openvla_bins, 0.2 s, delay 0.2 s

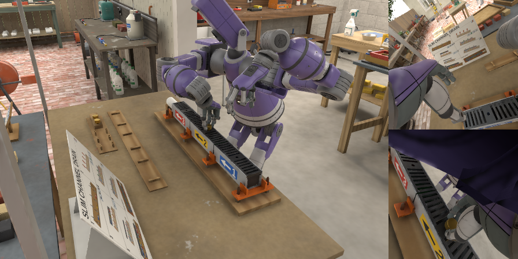R 57 -17 1286, 0 88 47, 54 -40 74, 23, tips 14 28 124, 24 65 126, 6 66 126, -10 40 66. L 150 -70 998, 1 88 47, 81 -28 52, 71, tips 15 -4 125, 24 -90 125, 6 -90 126, -10 -40 66. Base. Camera 728, 0 -88 -47

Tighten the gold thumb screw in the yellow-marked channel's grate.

128 128 128 126 160 146 14 128 130 128 128 126 128 128 127 128 128 128 128 128 128 128 128 128 128 190 128 128 128 128 128 128 128 128 128 128 128 128 128 128 128
